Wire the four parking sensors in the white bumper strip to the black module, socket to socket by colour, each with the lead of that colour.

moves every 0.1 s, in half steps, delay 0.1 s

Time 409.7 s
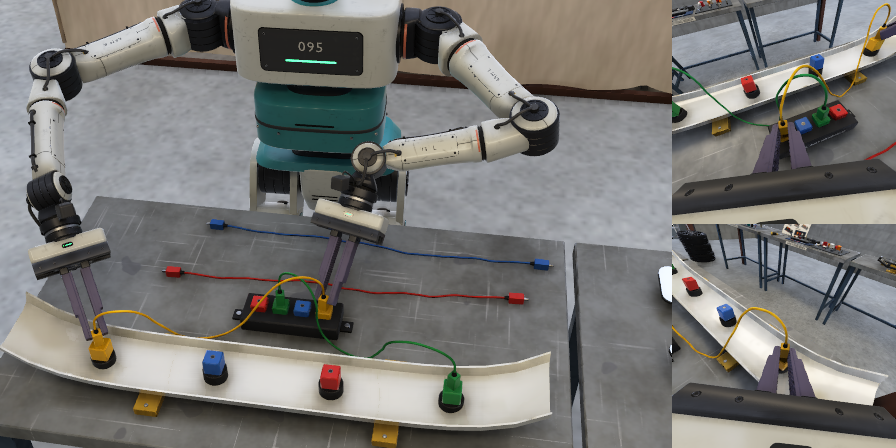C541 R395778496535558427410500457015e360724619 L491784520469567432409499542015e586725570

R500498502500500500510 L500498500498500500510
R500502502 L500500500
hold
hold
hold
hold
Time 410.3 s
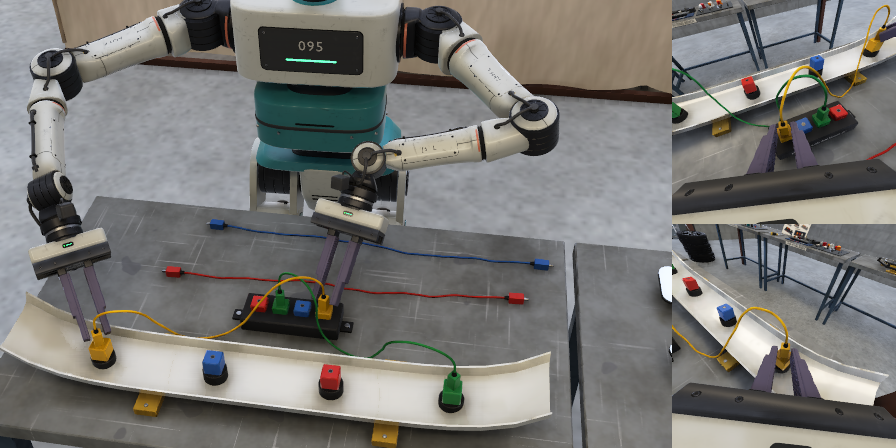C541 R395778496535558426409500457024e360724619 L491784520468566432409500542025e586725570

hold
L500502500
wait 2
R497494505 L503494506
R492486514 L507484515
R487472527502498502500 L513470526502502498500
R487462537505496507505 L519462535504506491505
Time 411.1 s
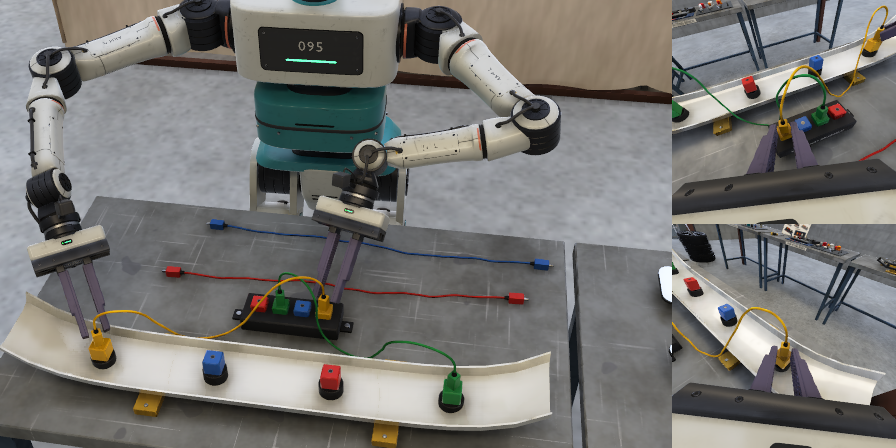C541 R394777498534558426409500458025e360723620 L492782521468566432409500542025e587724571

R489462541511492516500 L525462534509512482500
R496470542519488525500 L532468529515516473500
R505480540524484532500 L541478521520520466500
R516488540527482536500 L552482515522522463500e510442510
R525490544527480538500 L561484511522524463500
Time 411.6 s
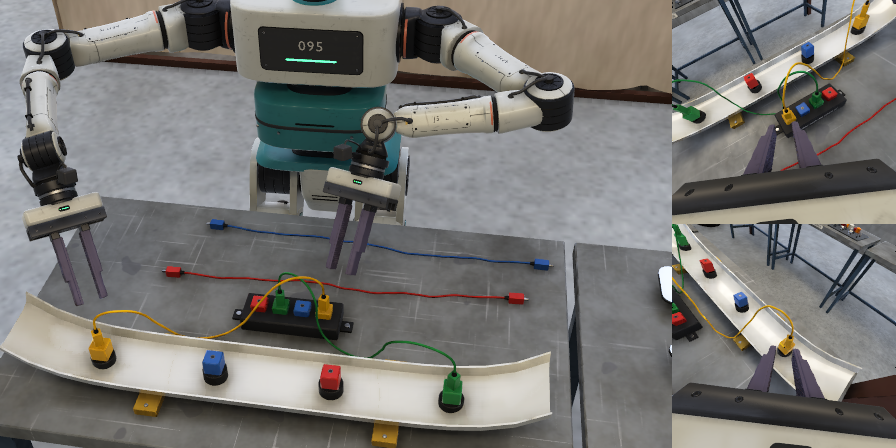C541 R392768508530571436413492451030e358715624 L498774529474576441415510551030e591712573

R530492549527480538500 L571488511523524461500
R534496553527482538500 L581492511523524461500
R539500556527482538500e529464458 L587494510523526461500
R544504559527480538500e534462455 L593498509523526459500
R546506559527480538500e540466452 L597500506521524459500
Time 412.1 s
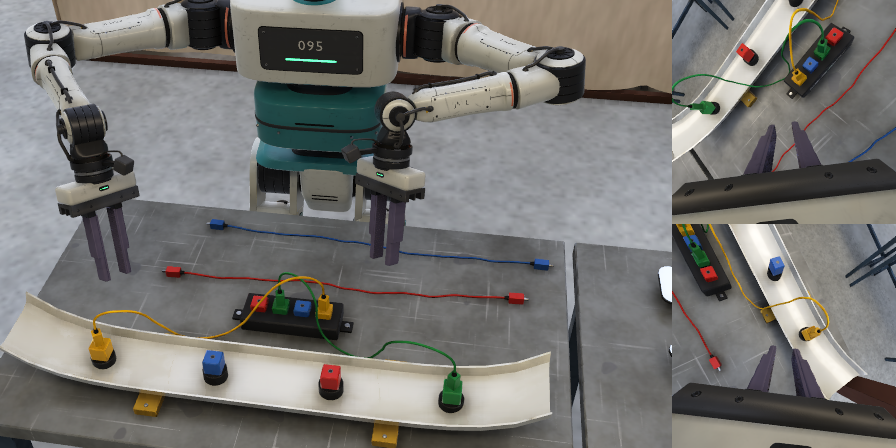C541 R401766522507593464432478430030e363706614 L521770532496594465439525575030e595703577

R546510559527482538500e549468446 L598502504521524461500
R546514559527482538500 L598506504521524461500
R543518557527482538500 L598510502521524459500e498492500
R539520554527482538500 L594514501521524459500e493490497
R534522549529482537500 L587518500521524461500e491498494
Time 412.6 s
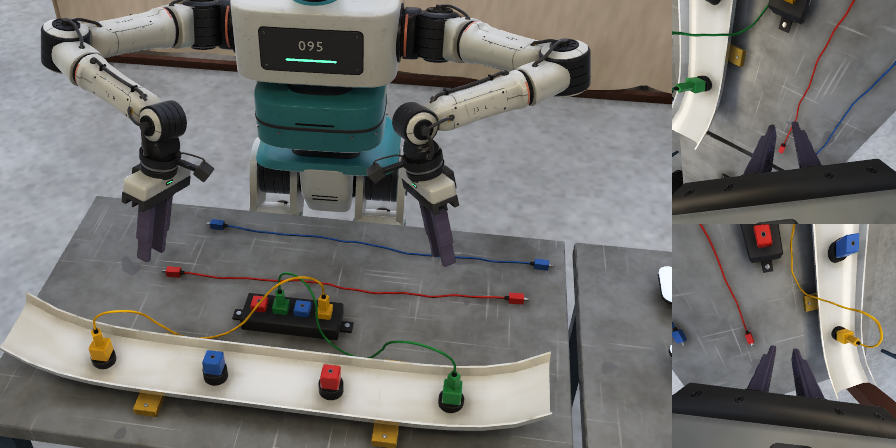C541 R414769539476596487455477414030e377698600 L548771533526595482469526592030e597700579

R531528545529482537500 L582522501521526461500
R525532538527480536500e582504450 L573526500521526459500
R516536532527480536500e586498457 L563530500521524459500
R505540526525484534500e580510462 L551536499520522464500
R497542519522486530500 L540542498518520468500
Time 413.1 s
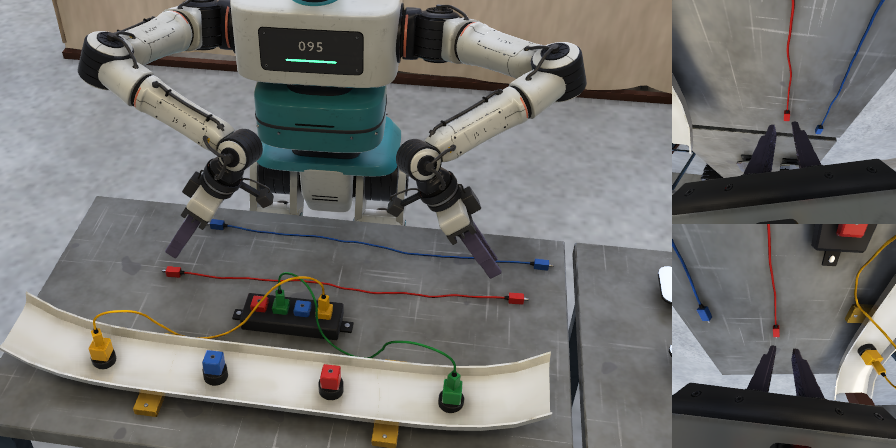C541 R421777550444583505478490403030e399697585 L570777533557582491500512599030e594701576

R494542511516488521500 L529540501512514477500
R491536506508494511500 L520534500506508487500
R493522503503498504500 L510524500503504493500
R496512501 L504512501
R498506500 L502504500
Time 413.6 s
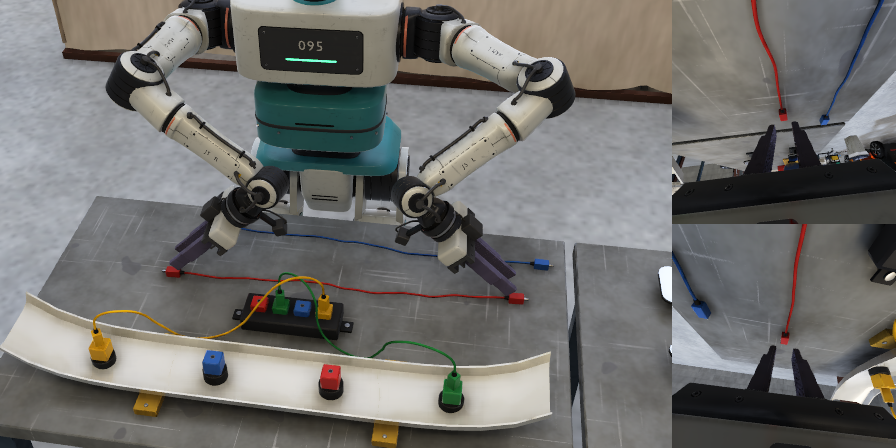C541 R420787553430571509487500401030e409704580 L577787533570571491512500599030e589706572

L500502500
hold
hold
R496508499 L504508499
R492518500 L510518498
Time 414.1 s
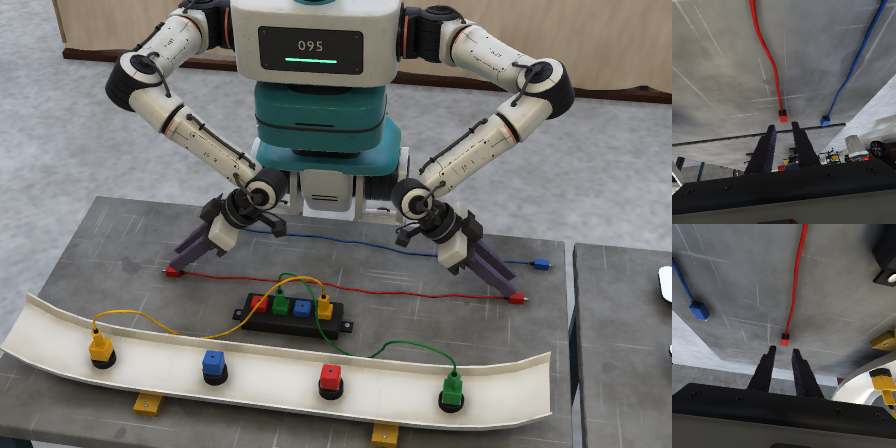C541 R420788553430571509487500401030e409705580 L577788533570570491513500599030e589707572

R488530500 L514530499
R486534503 L516534499
R488528502500498500500 L512528500
R492518501 L508516500
hold
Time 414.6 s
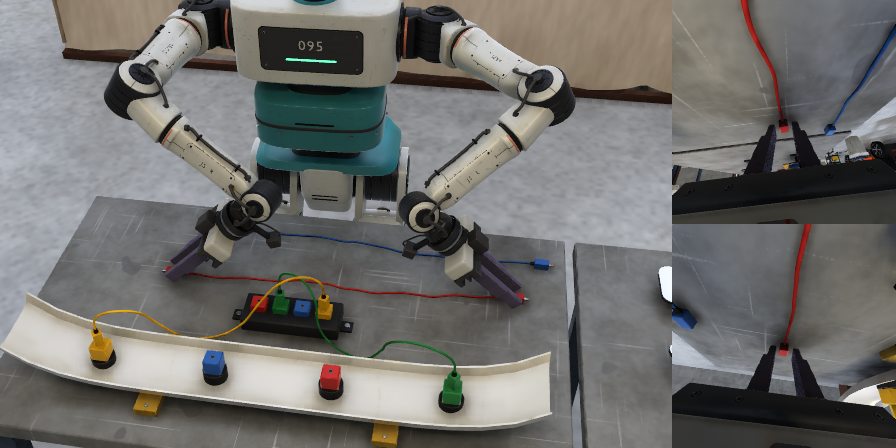C541 R416795554430571509488500401030e408709580 L581795533570570491513500599030e590710572

L500502500
R500500500500500500470 L498502500500500500470
hold
L500500500
hold
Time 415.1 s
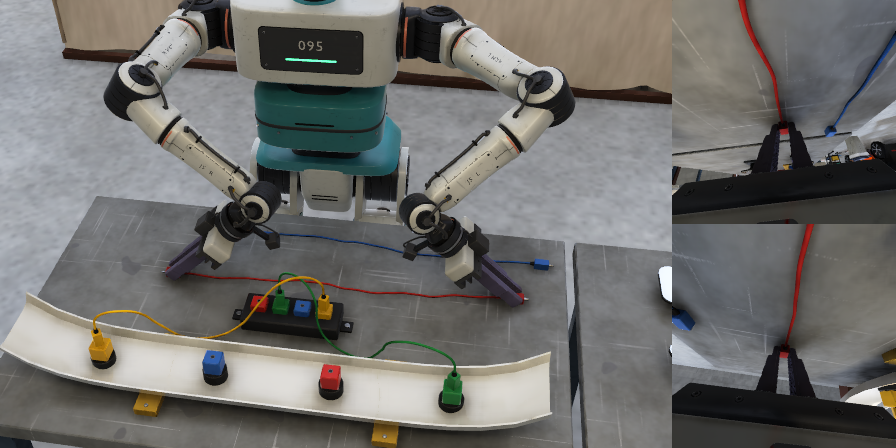C541 R416796554430571509488500401015e407709580 L581796533570570491513500599015e590711572

hold
hold
R500488500498502498500 L500488498498498502500
R502472500495504497500 L498472498497498507500
R506454499490510490500e478460512 L491448496497494515500
R509440496483516483500 L482428489494490523500
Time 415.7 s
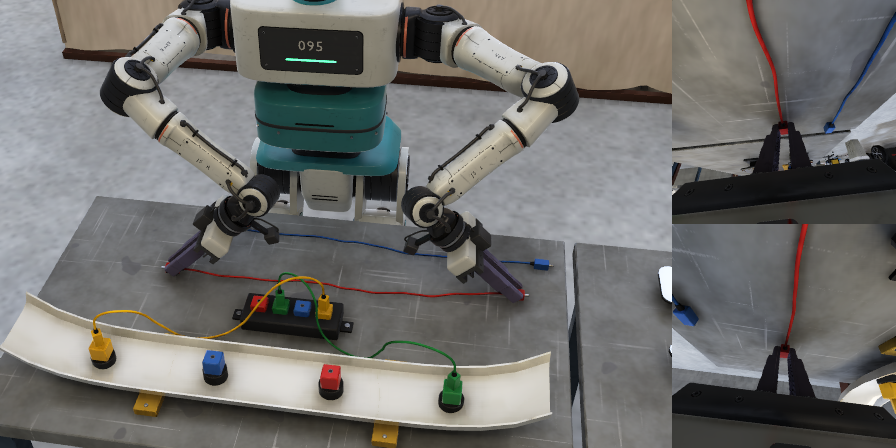C541 R416792554432573508485498401015e406707580 L581792532568573491511502599015e591709573

R515432491475522476500 L466418480490486534500e530458531
R522434488472526471500 L450418471487484539500
R532438484472528469500 L433426460489484541500
R541444478470528471500 L421436450489484541500
R546452475470526471500 L412448445489484539500
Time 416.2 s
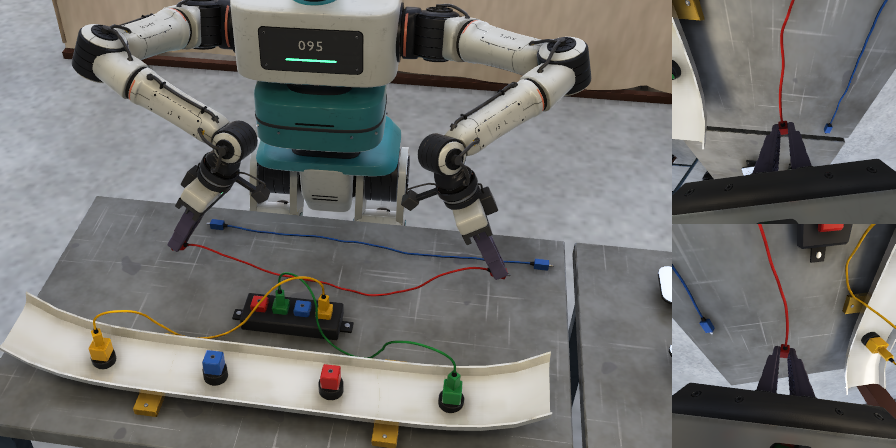C541 R423774550454589500460480410015e394695588 L567770524540591491494512599015e597700579

R550460472470526469500 L406458442487484539500
R555468469470526469500e487484515 L401466439487486537500e467490478
R559472467470528469500 L401472437489486537500e463494476
R561478466470526469500 L398480436489486537500e461502475
R558488465470526469500 L398488436489486537500
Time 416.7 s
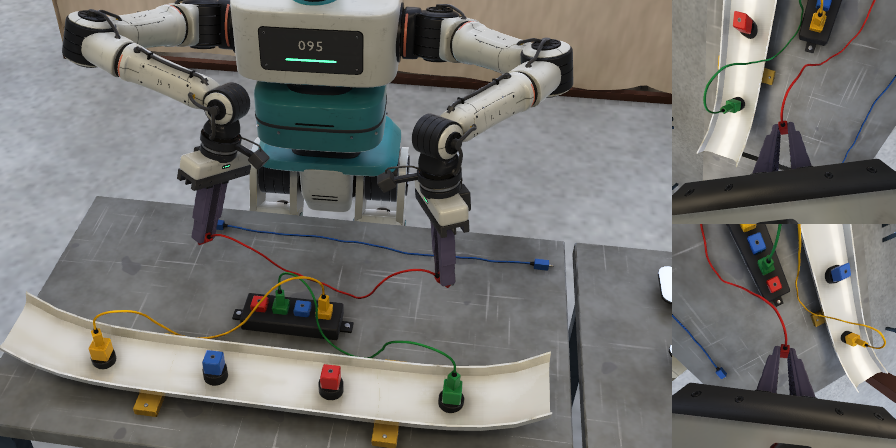C541 R438764542478596481432471432015e389690593 L540760508507599485474516595015e588697573

R556496465470526469500 L396494434487484537500
R556502465470526469500 L398500434487484539500
R553510466468528469500 L400508435487484541500
R547516469468528469500 L405516439485484541500e479532484
R540524472470526469500 L416524443486484543500e492536491
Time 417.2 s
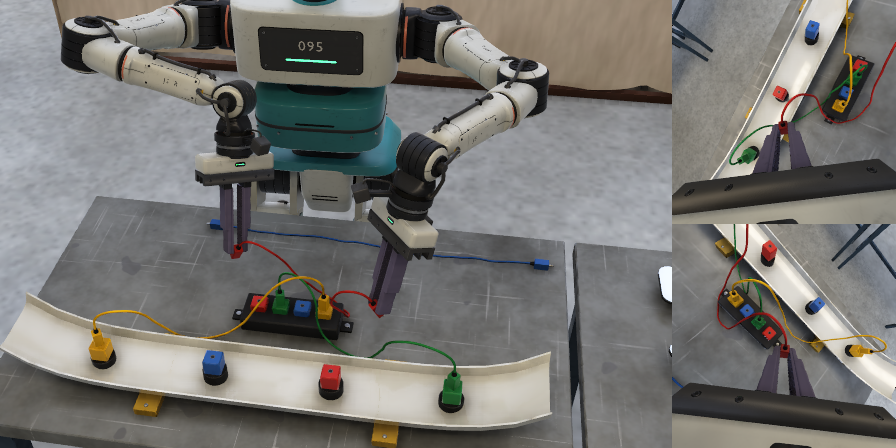C541 R453764532497590456411478461015e387693593 L511759491474593474455512588015e577703566

R534532473470526469500 L427530449486482543500e501548494
R527540479470526471500 L447538459485482541500
R519542484472524473500 L464540472487486537500
R512538490480516479500 L481538483491490526500
R505530493487510486500 L492532491495494515500
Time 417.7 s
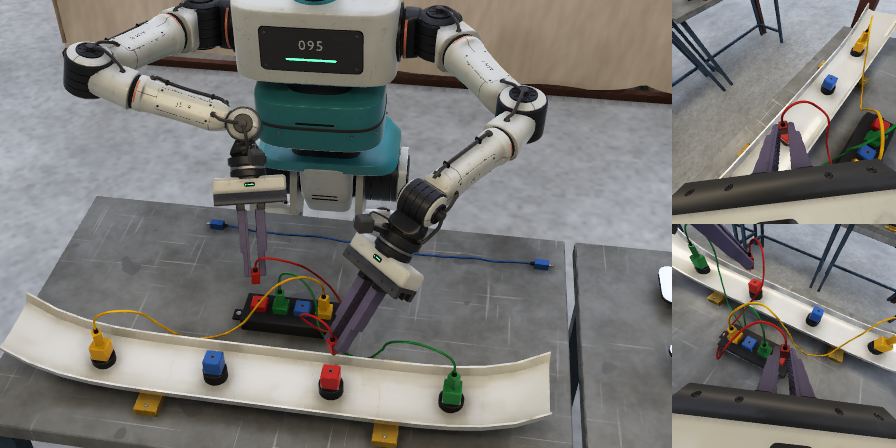C541 R461774526506574433401496487015e386705590 L495768479447574458439502580015e578716566

R501522496493506493500 L498524498
R500514498e504506497 L500514500
R500508500 L500506500500500500500
L500504502
hold
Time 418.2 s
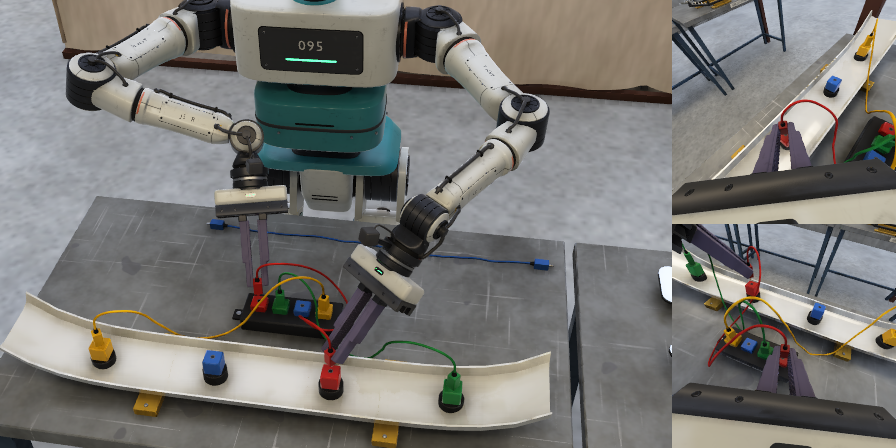C541 R461779525507570429400500491015e386710589 L494772479444571456438500578015e579720566

hold
hold
R498508498 L500508500
R498514498 L500514500500500502500
R500514498 L500514500
R500510498 L500510500
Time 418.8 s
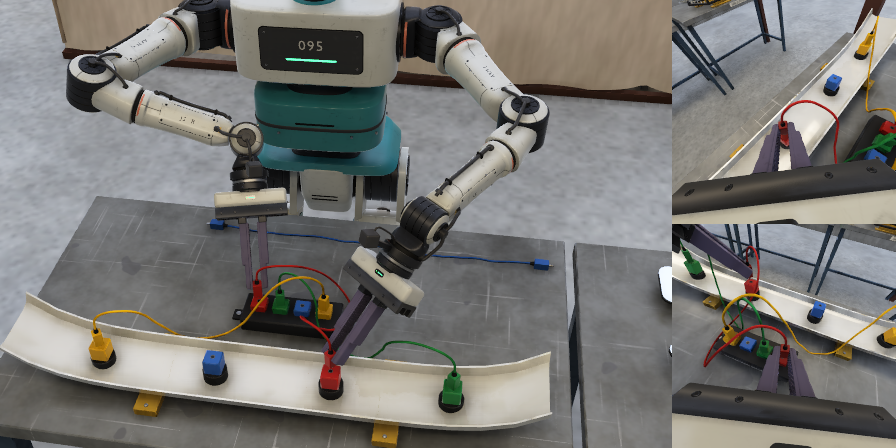C541 R461780525507571430400500491015e386711589 L494774479444571456438500579015e579721566

R500508500 L500508500
R500510502 L500510500
R498514502 L500516500502500498500
R498520502502500502500 L500524502503500495500
R498526502506500501500 L500534502505500495500
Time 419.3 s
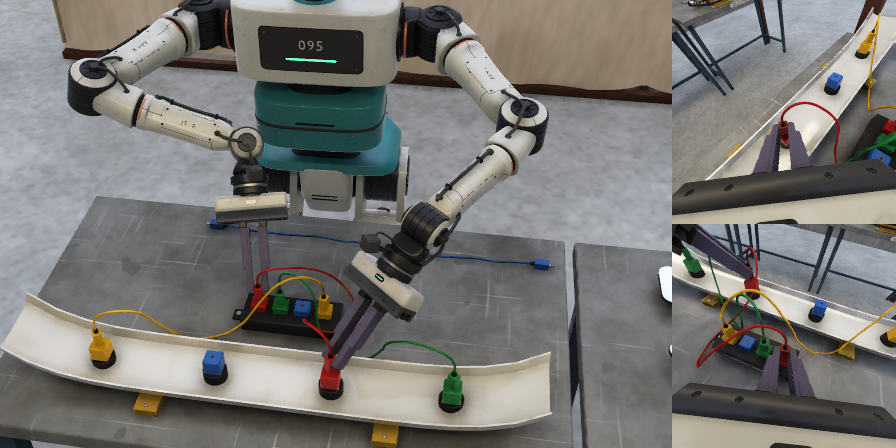C541 R461782525507570429400500491015e387713589 L494776479444570456438500578015e579723566

R498532502508500500500 L501542504507500495500
R498536502511500502500 L501546504509500492500e487504496
R498538502 L501544506e486498492
L501546506e489506494
hold
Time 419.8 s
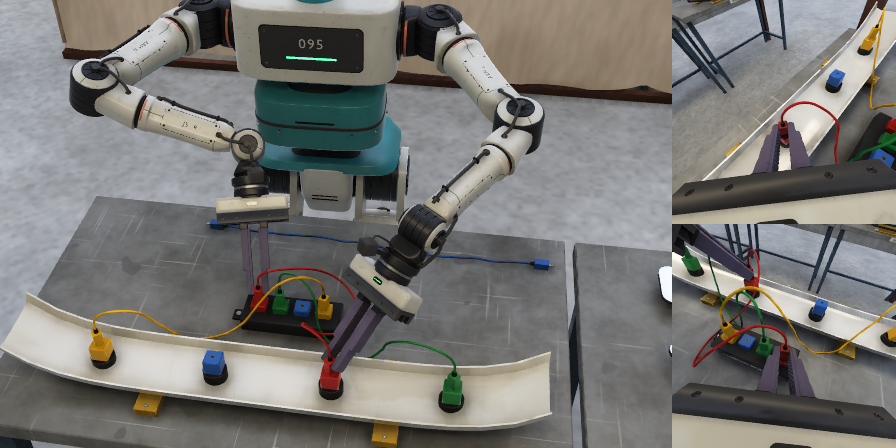C541 R461783525506570429400500491015e387714589 L494778479445571456437500578015e578723566

L501546506509502492500
hold
hold
R498522502508500500500 L501534504505502495500
R498516502506500501500 L503524504504502497500
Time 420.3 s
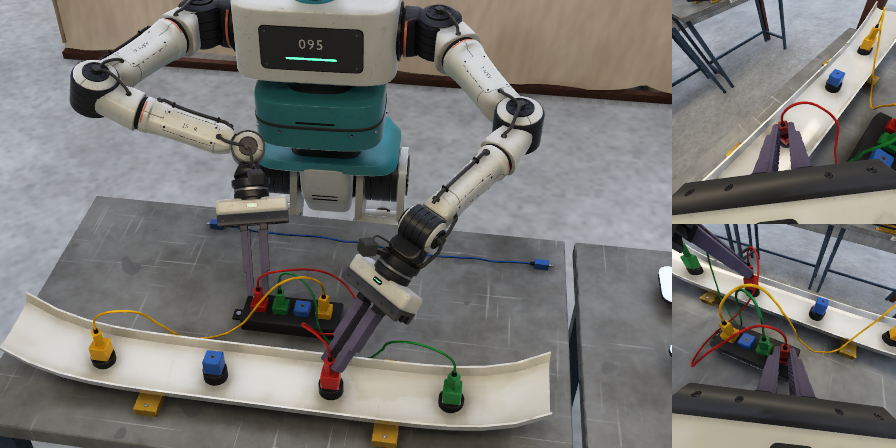C541 R461784525507570429400500491015e387715589 L494778479445571456437500578015e578723566

R498508502504500499500e502492500 L503512504502502500500
R498502500502500500500 L502502502500500500500
R498498500 L502498502500500500500
R498496500 L502496502
R498494500 L502494502
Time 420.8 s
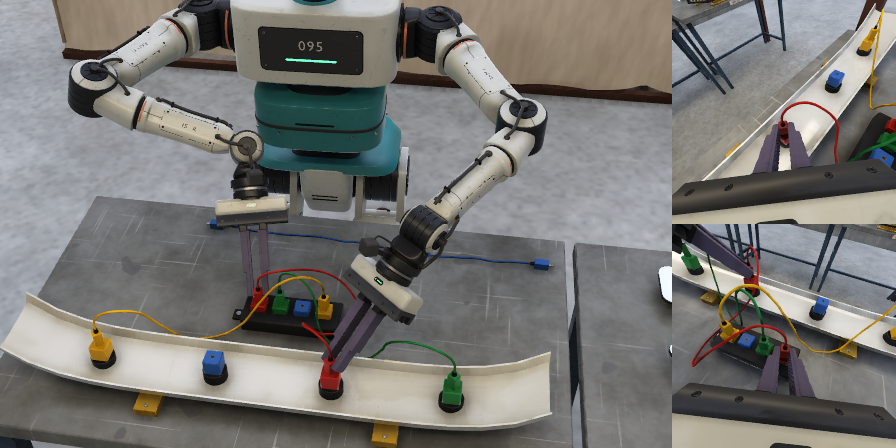C541 R461784525507570429400500490015e387713589 L494778479444570456438500578015e579723566

hold
hold
R498498500498502500510 L502498502500500500510
R498500500 L502500502
hold
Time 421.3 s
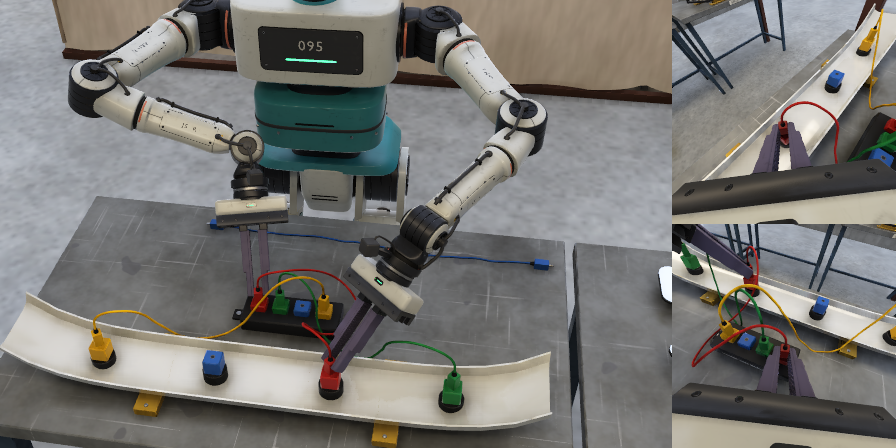C541 R461784525507570429400500491015e387713589 L494778479444570456438499578017e579723566

hold
L500502500
R500502502
hold
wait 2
R499492506 L505494505
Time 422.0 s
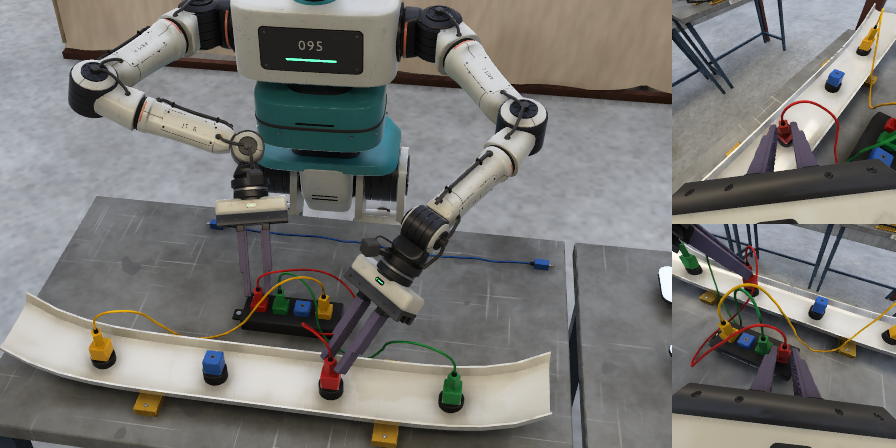C541 R461784525506570429400500491025e387714589 L494778479444571456438500578025e579723566

R499484514 L512484510
R497470529502498502500 L524470518502502498500
R497462539507494505505 L531460527502504491505
R494462542515488513500 L541460535505508481500
R492468542520484521500 L546468540507514470500
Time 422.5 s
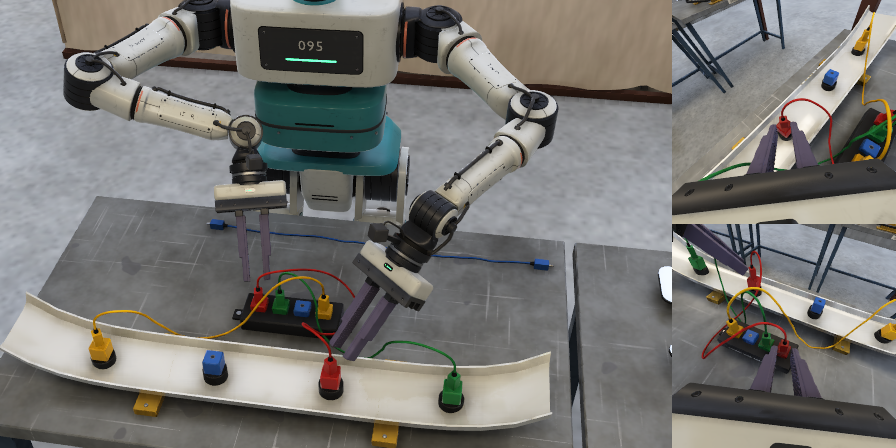C541 R461779530507571430401499490025e385709591 L498773482445572457439500579025e584719569

R491474540527480525500e507442507 L556478548509518462500e509450504
R490482543532476529500e513444506 L568484560512518457500e511450506
R487484549532474529500 L580488570512518457500e517458513
R484486554532474529500 L590496577512518457500e526466521
R482490558532476529500 L595500582513518459500e534472528
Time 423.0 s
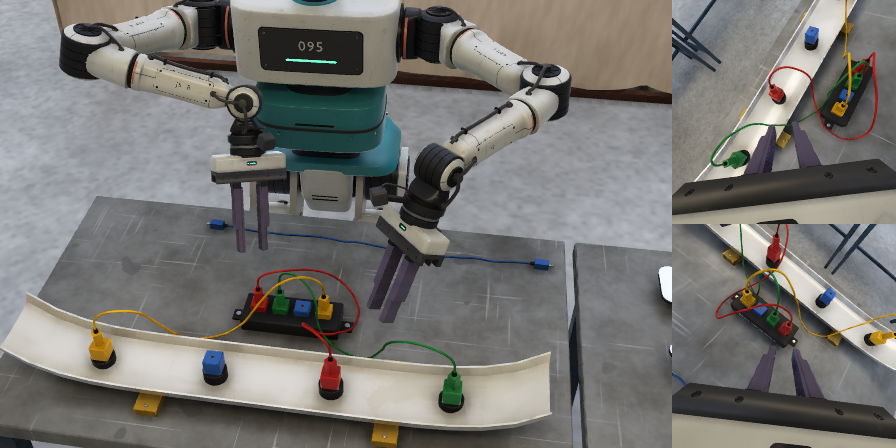C541 R458771543500588452408481466030e386695593 L517766497469591470455513588030e589707572

R481494563532476531500 L595502584511518461500e537476532
R479496563532474531500 L597504581509516462500
R477500563534474528500 L597508581511516463500
R475504564532476529500 L595512582511516463500
R475506564532476531500 L595514582511514463500
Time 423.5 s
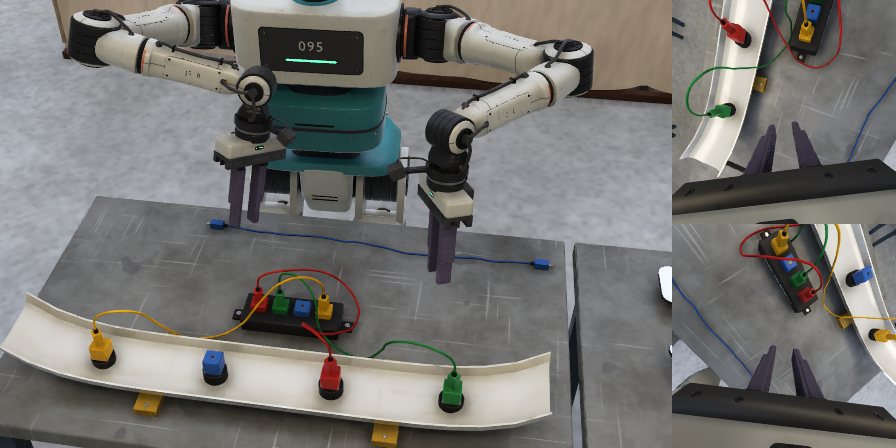C541 R453769559485596476424473440030e392689591 L541766517498598480473519594030e600702581

R475510562532476531500 L597516581511514463500
R476514557532476529500 L596520580511516461500
R475518553532474529500 L596524576511518459500e527506534
R475524550532474531500 L593528574511518459500
R478528543532476531500e557512477 L586534567512518457500
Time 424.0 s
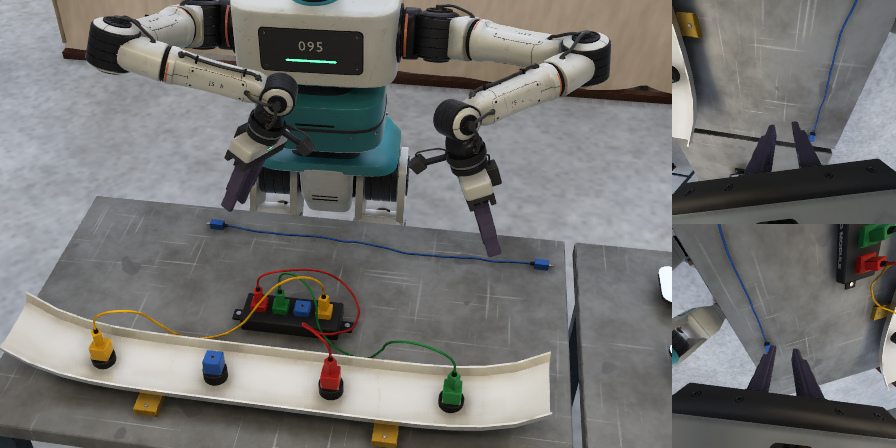C541 R446773577458591501452479415030e402690586 L570771541533593486497515599030e610704592

R478532537530476529500e566502481 L578540557512518455500
R477536527528476527500e562512482 L563544541510516457500
R479540520525480524500 L550546529511514463500
R482540514519486515500 L534544516509512474500
R485536507512492508500 L522538506503508485500
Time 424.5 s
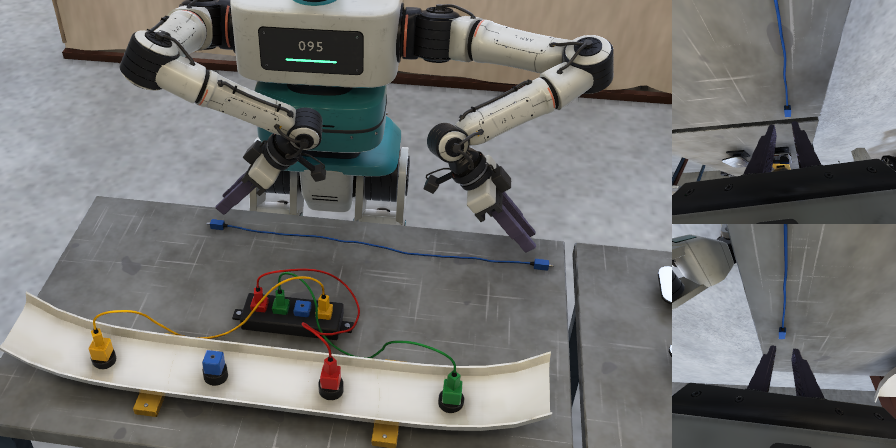C541 R439782587434574513476496403030e418696580 L590782555564575487517503599030e612709593

R491524504 L513524502501502494500
R496512501 L504512499
L500506500500500500500
hold
hold
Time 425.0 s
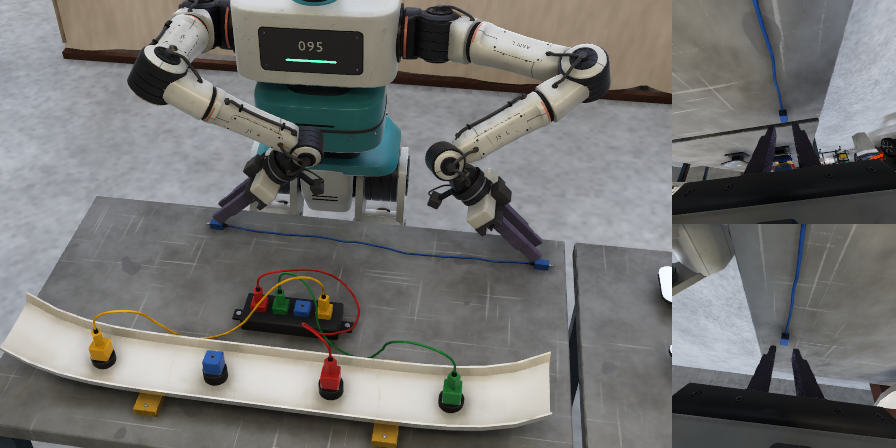C541 R437788588431571515480500402030e420701578 L593788556569571486520500598030e611711591

R500500500
R500502500 L502500500
R496508501 L504508499
R494518501500498500500 L508518499
R490530502 L512528498
R486536503 L516534499
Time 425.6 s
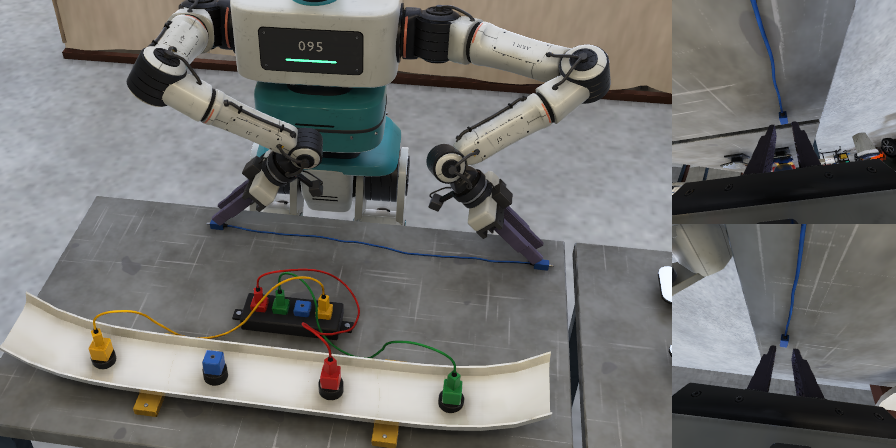C541 R436790588431571514480500402030e419702578 L594790556569571486520500598030e611712592

R488528500 L512528500
R494516501 L506516499
R498506500 L502508500
hold
hold
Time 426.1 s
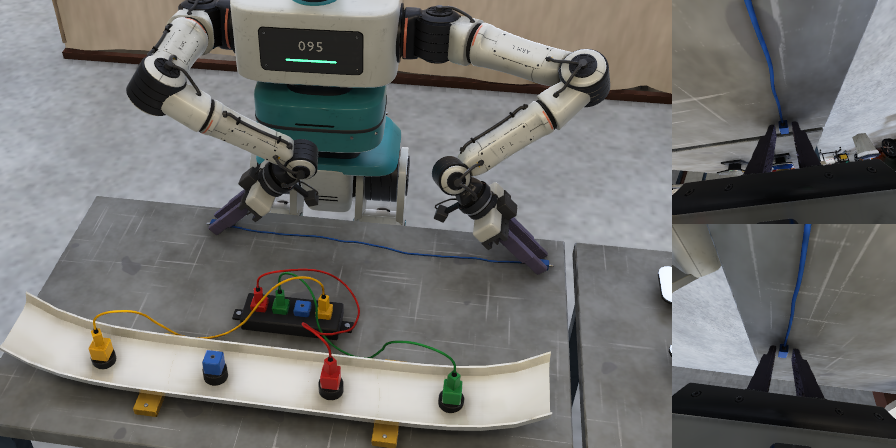C541 R434796588431571514480500402030e419705578 L597796555569571486520500598030e611714592

R500500500500500500470 L500498500500500500470
hold
L500500500
hold
hold
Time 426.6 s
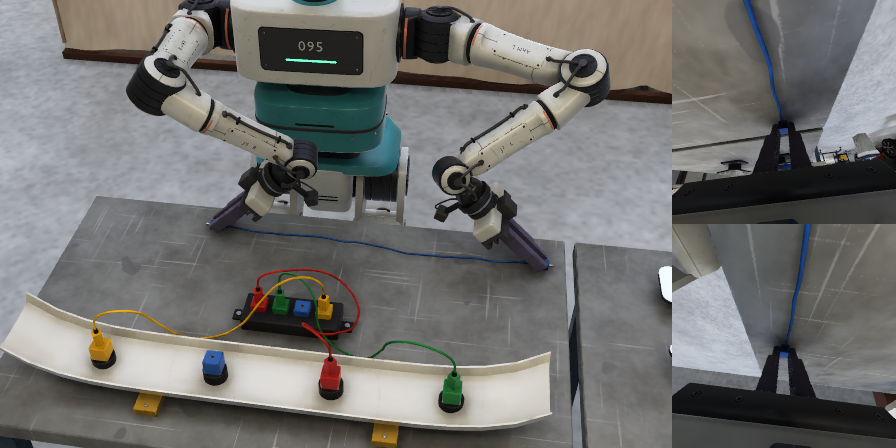C541 R434796588431571514480500402015e419705578 L597796555569571486520500598015e611714592

hold
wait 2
R500488500 L498490500500500502500
R502474498497502496500 L496474499497496505500
R500452492492506489500 L489454498492490514500e515480526
R501434484486508482500 L478438494488484523500e518476533
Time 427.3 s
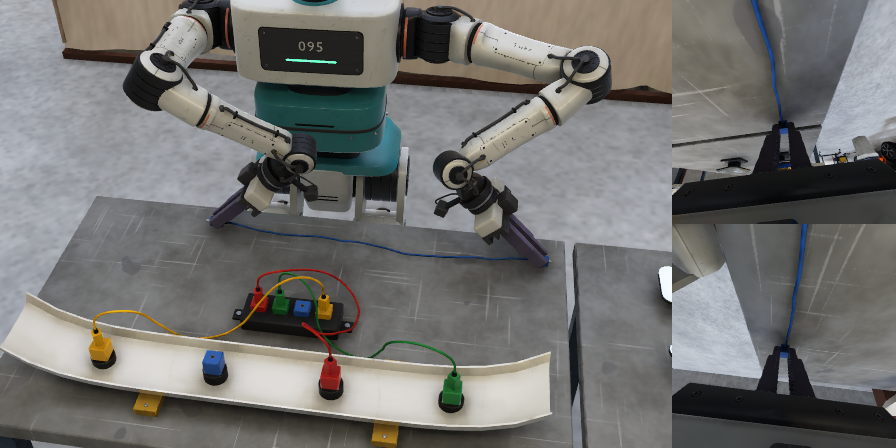C541 R434792588433573513479499402015e417703578 L596792555567573486518502598015e612713593

R504424469483512473500 L459432489485478529500e515478528
R505424450480516467500 L442434484482474534500e507480515
R505430432480516467500 L421440478480474536500e495478497
R509438421478516468500 L405446473481476538500e487474484
R510448411478516470500 L394454469482476536500
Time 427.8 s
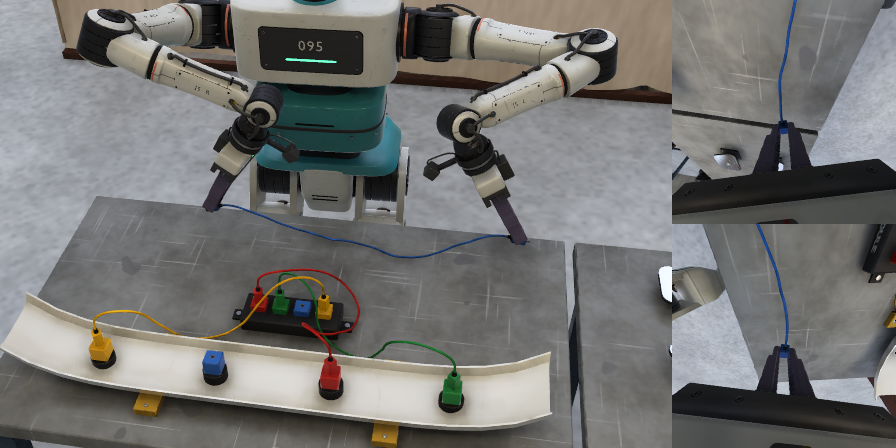C541 R436772574457590505465489407015e397688589 L580774551545588485492520598015e615707599

R510456402478514470500e462490527 L388462468484476534500
R511464396478514472500e473494519 L384470467484478534500
R513470394478514472500 L382474465484478532500
R513478394480514471500 L382480465484478532500
R512484392480512471500 L382484465484480532500
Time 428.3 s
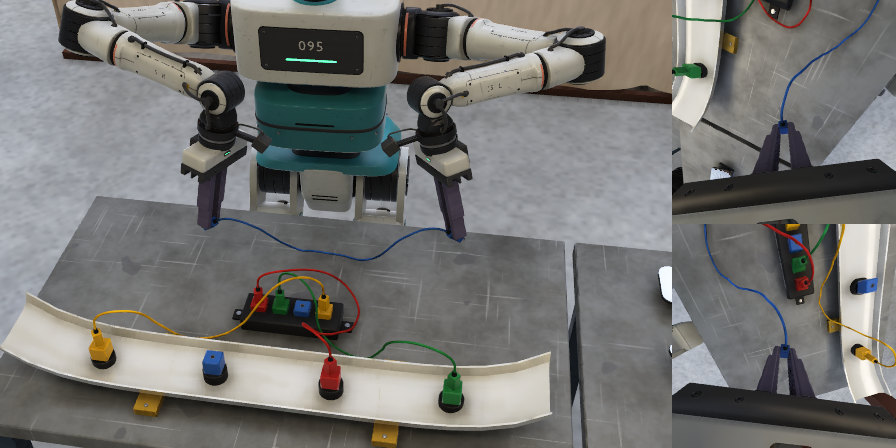C541 R438761550482598492449484415015e388686595 L552765543522595479466528590015e606700587

R512490390478512472500e495520495 L382490465484480532500e454488460
R514494390478514472500e499522492 L379494464484480532500e450490461
R514500390478514470500e500530488 L379498464482478534500e450500461
R514506390478516468500e498536488 L381504463482478534500e450508463
R514512393476516468500e496542489 L383512463480478536500e451514467
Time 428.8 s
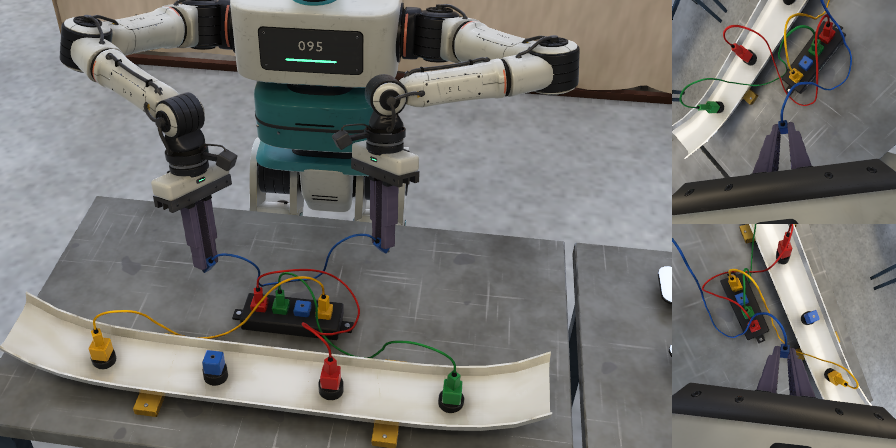C541 R441758516510596472433486427015e387693593 L514763533497594465438526574015e591697575

R514520400475516466500e494548491 L389518462480476536500
R512528412475516464500e487552496 L400524464479474539500
R509534427475516466500 L412532468479474539500
R508538446478516468500 L434540474478476537500
R507538462480514471500 L456544480480478534500
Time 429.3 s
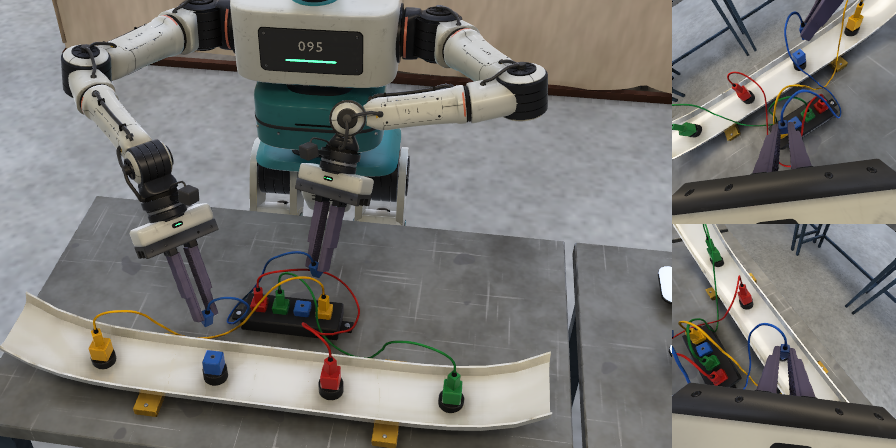C541 R443765492531580449419494441015e385706591 L486769524477581446415511552015e577704566

R506534480486508480500 L473540489487484527500
R505528493492504489500 L488534492491490516500
R502520500 L497524496495494507500
R500514500 L500516500
hold
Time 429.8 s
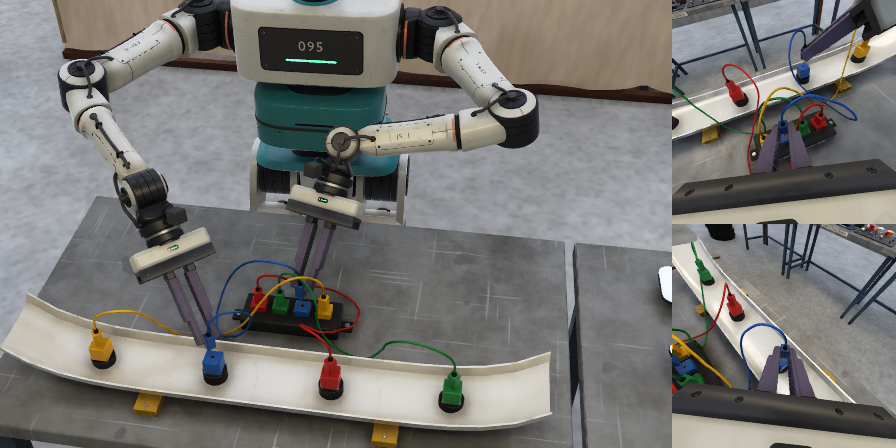C541 R444772487538570440415500447015e381715593 L481778522470571436409500541015e575717564

L502504500
hold
hold
hold
R502508500 L502506498
R502514502 L502514498
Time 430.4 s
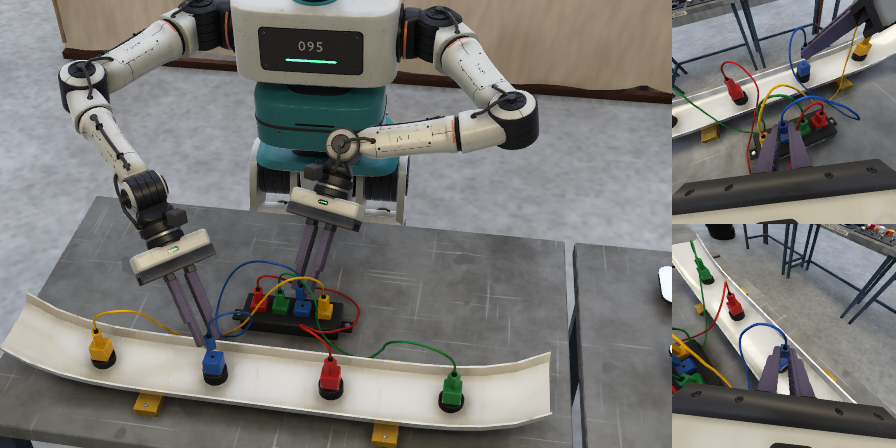C541 R444773487538571440415500447015e382715593 L481779522471571436409500542015e575717564

R500514500500500498500 L502514500
R500512500 L500510500
R500510500 L500510500
R500510500 L500510500
R500518502502500502500 L502514500
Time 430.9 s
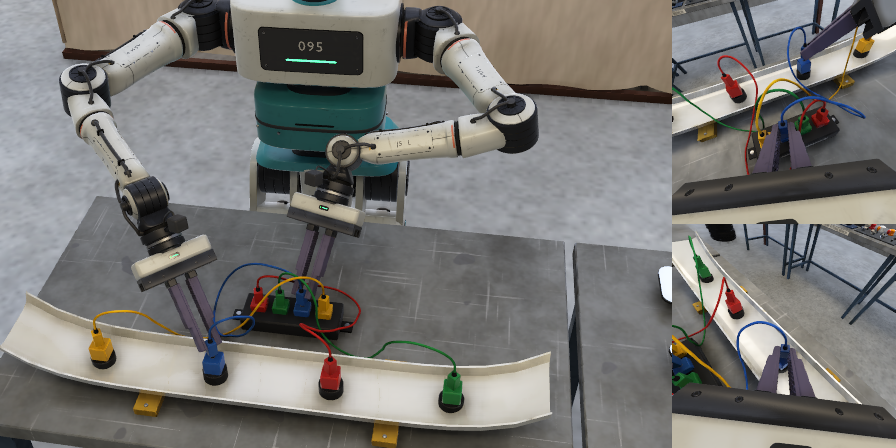C541 R444776487538570440415500447015e382717593 L481782522470571436409500542015e575719564

R501524504505500503500 L502520500502500500500e500504500
R501532504507500505500 L502524502506500499500e496500499
R501540504509500504500e513502492 L502530502
R501546506 L502534502507500497500
R501550506511498504500 L500532502
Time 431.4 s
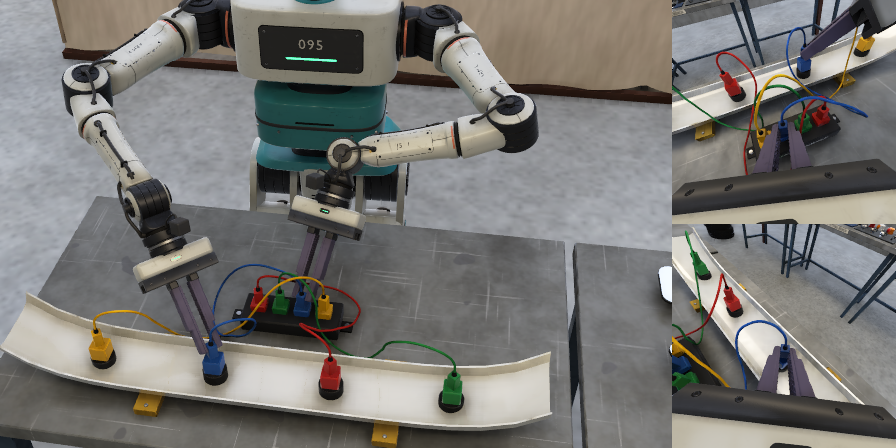C541 R444778487537571440415500447015e383717592 L481784522470570435409500542015e575720564

R501544506 L500530502509500496500
hold
hold
R501534506509500504500 L502524502506500497500
R501524504507500503500 L502516502
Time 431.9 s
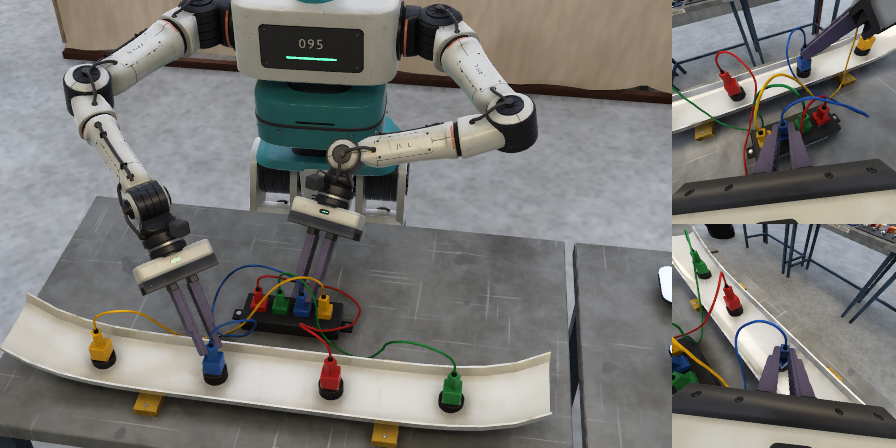C541 R444778487538570440415500447015e383718592 L481784522470570435409500542015e574720564

R501512504502498502500 L502508502504500499500
R500504502500498500500 L502502500500500500500
R500498502 L502498500
R500496502 L502494500
hold
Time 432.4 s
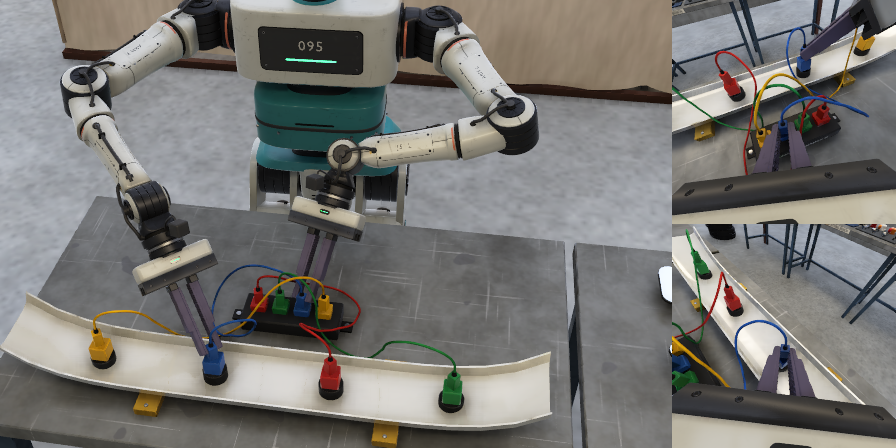C541 R444778487538570440416500446015e382718592 L481784522470570436409500542015e575720565

hold
R500498502500500500510 L502496500500500500510
R500500502 L502500500
R500502502
hold
hold
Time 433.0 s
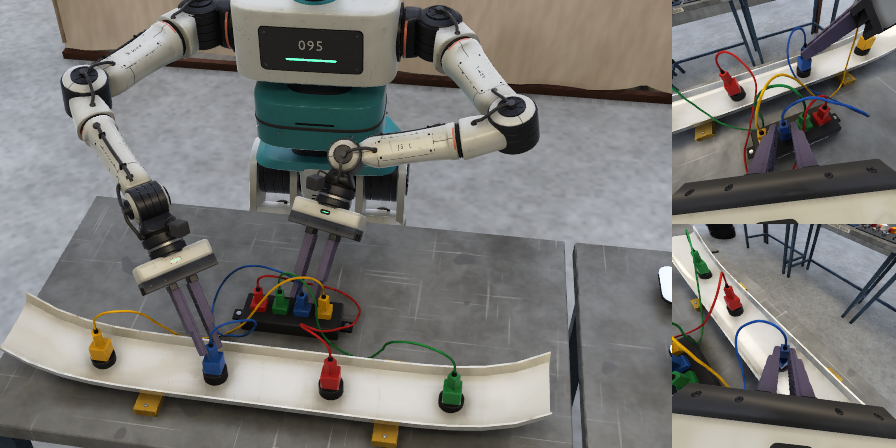C541 R444778487538570440416500446015e382718592 L482784522470571436409499542025e575720565

hold
hold
hold
R497496505 L501494506
R494490509 L505484513
R489478516 L515468526498502500500
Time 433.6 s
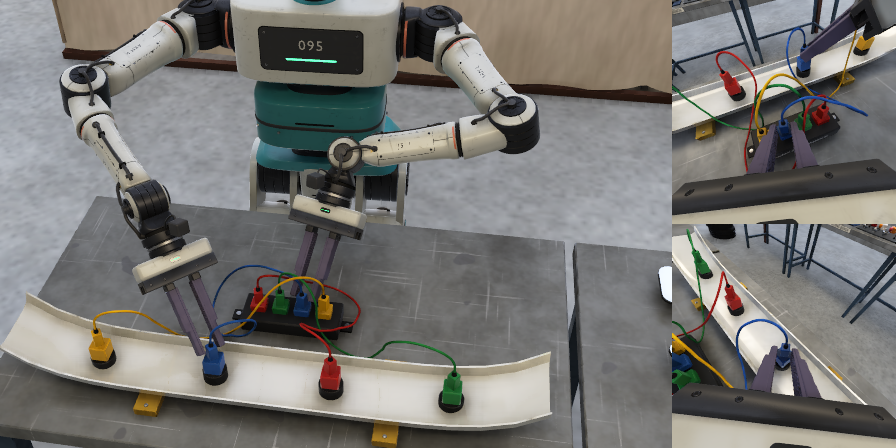C541 R444778488538570440416500446025e382718593 L482783523470571436409499542025e575720565

R482468526 L525456536500506500500
R476458533 L542446537500514500500
R469452538500502500500e462470536 L561442531500522498500e592460554
R459450540e459470542 L579446522500524498500e613460579
R451454542500502500540 L592450511502524500540e617470600
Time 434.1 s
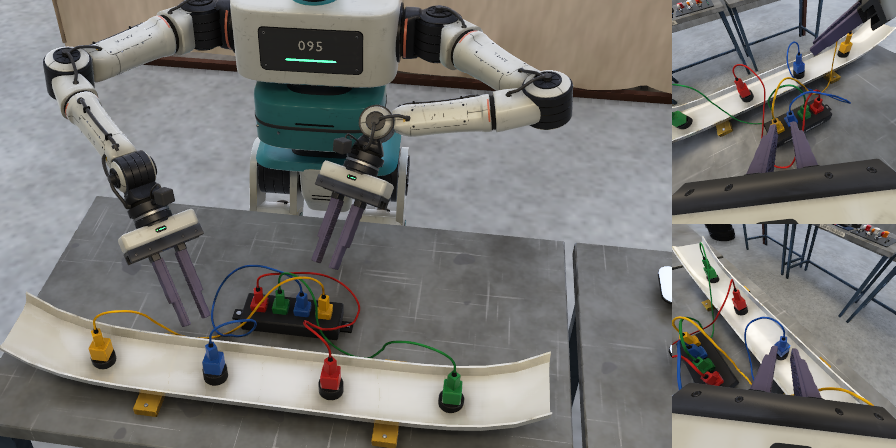C541 R437767497537570439415500447025e374712600 L494769531462570440415500553025e590712572

R444458539502502500540 L596452502502522500540
R440458536502500500540 L599454496500518500540
R438462536500500500540 L600458493500516498540
R438464536500502500520 L600460491500514498526
R435466535 L600462491500514500500
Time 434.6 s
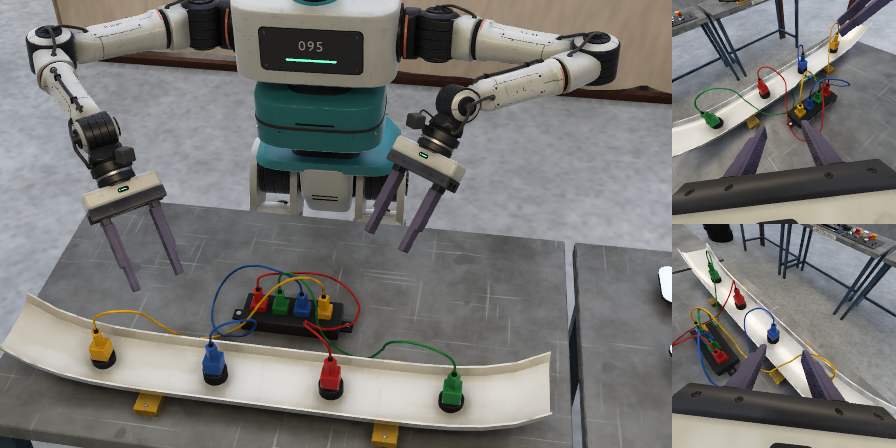C541 R421755508537570439414500449068e363709614 L521756531452571448426500568065e617710601

R435466533 L602464489500514500500
R437468530 L598464490500512498500
R440470528e483494542 L588468492500510498500
R455480521 L566476494500508498500
R472488513 L544486496
